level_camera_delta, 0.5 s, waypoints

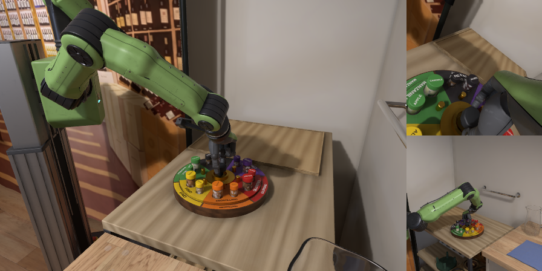R 42 369 658, 0 100 0, 39 0 92, 24, tips 14 20 124, 16 73 126, 6 45 70, -10 42 62. Base. Camera 444, -1 38 92, 100 2 0

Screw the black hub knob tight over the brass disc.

R500500500500500500476t488518500i513482498m500500499r500500500 B500500500
